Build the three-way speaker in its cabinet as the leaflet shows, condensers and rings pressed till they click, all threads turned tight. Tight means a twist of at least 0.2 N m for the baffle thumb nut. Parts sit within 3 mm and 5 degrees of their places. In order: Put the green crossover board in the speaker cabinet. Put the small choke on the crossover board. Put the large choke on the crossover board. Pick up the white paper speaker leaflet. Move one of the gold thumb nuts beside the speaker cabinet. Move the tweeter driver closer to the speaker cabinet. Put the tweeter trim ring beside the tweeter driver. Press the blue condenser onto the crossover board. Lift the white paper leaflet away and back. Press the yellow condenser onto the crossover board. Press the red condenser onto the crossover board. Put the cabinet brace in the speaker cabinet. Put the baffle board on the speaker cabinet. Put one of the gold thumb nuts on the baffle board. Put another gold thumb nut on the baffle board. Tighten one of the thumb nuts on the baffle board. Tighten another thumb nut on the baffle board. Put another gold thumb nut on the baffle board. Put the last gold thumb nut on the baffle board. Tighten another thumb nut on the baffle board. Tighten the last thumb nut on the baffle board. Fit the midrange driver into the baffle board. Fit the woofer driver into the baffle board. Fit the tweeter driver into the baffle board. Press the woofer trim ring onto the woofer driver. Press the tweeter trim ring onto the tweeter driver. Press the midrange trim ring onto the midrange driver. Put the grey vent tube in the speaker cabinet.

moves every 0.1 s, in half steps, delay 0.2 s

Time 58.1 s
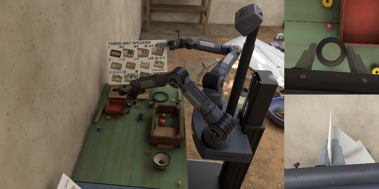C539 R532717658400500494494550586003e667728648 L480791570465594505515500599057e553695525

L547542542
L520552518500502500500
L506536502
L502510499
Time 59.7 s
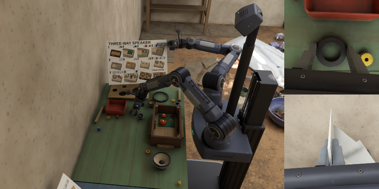C539 R532717658400500494494550586003e667728648 L489807580466594506518500598057e555703534

L503500497500500500510
L503500497500500500509
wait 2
L501492498
L501468498
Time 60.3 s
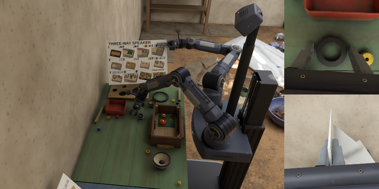C539 R532717658400500494494550586003e667728648 L490807579466594506518500598067e555703534

L499442498
L483428485501502502500
L465430470501504502500
L442450453500504500500
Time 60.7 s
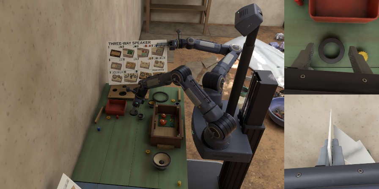C539 R532717658400500494494550586003e667728648 L488797578465594506518500598066e557698531

L426474444500506500500
L419490438499506502500
L423498439501506502500
L423500439501506502500
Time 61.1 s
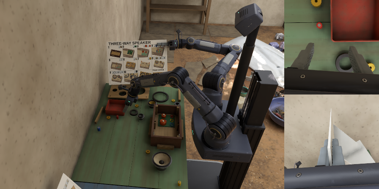C539 R532717658400500494494550586003e667728648 L473790567465593508522500597066e549698521

L419500438501508502500
L421500439499508502500
L423500441500506500500
L423500441502506501500
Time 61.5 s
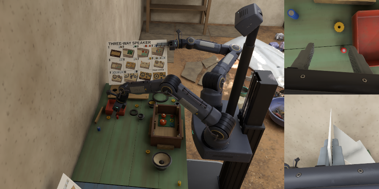C539 R532717658400500494494550586003e667728648 L456790554465593510528500596066e539705512

L425500442501506502500
L435500449
L449500459501504502500
L473500476
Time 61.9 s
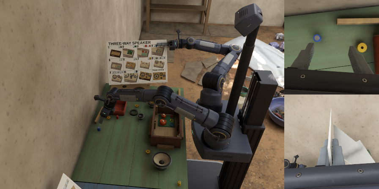C539 R532717658400500494494550586003e667728648 L439791543465593512531500595066e530718505

hold
hold
hold
L495522495498500499467
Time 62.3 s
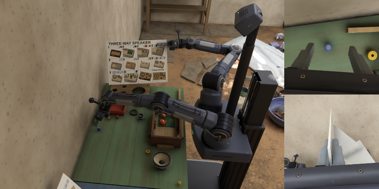C539 R532717658400500494494550586003e667728648 L436791540464593513533500594066e529723504

L492546492
L494558492
L497548495
L503536497
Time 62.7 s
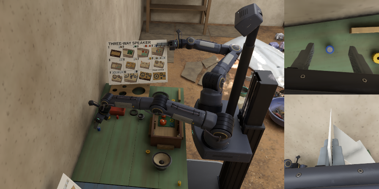C539 R532717658400500494494550586003e667728648 L434799539465593512533500594053e527730505

L502522499
hold
L503502497
hold
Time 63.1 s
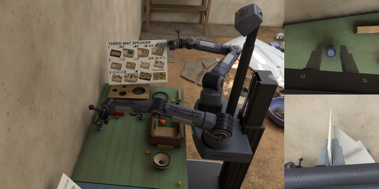C539 R532717658400500494494550586003e667728648 L434805539465593512533500594033e527734505

hold
L502496499500498500467
hold
hold
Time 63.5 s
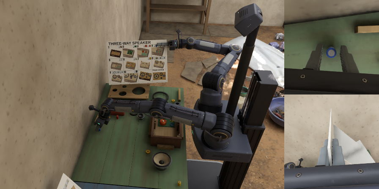C539 R532717658400500494494550586003e667728648 L434805539465593512532500595033e527734505

hold
hold
hold
hold
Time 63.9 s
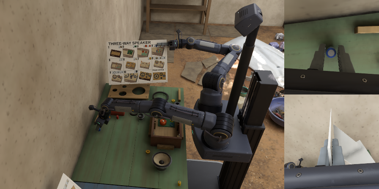C539 R532717658400500494494550586003e667728648 L434805539465593511532500595018e527734505

hold
L507498498
L525490499500504500500
L548480501500506500500
L568470500502508501500
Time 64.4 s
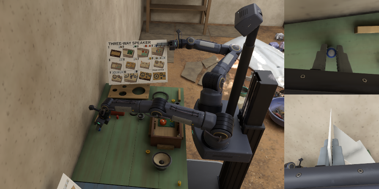C539 R532717658400500494494550586003e667728648 L435805539465593512532500595017e527729504

L589466500500514500500
L601462501500518500500
L605462502501518498500
L606462500501518498500
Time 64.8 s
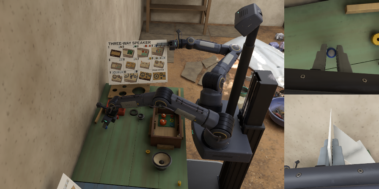C539 R532717658400500494494550587003e667728648 L451798540465592515540501592017e535704499

L605464502499518498500
L605462502499518498500
L605462502501518498500
L605464502501518498500
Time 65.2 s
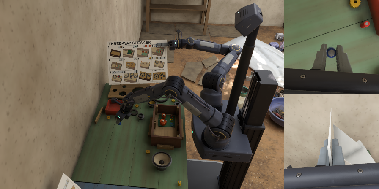C539 R532717658400500494494550587003e667728648 L473790540467592519552501585017e546686494

L605466502498518499500
L605468504498518499500
L609472505501520498500
L609480505501518498500
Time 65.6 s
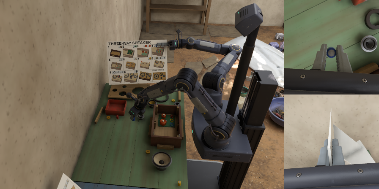C539 R532717658400500494494550586003e667728648 L496782541470592523563501578017e560674489

L608488507501518498500
L612492508498518499500
L611496510498518499500
L609502509501518498500
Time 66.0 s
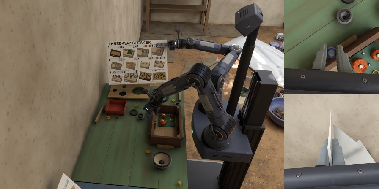C539 R532717658400500494494550586003e667728648 L519779543474592528573500568017e572667485

L609510509501518498500
L597526508500518500500
L581552508500518500500
L553570504500514500500
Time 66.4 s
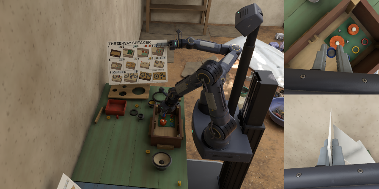C539 R532717658400500494494550586003e667728648 L543780545478593530582501558017e581664487

R501496498 L525572501501508498500
L507552498
L501524496500500500500
hold
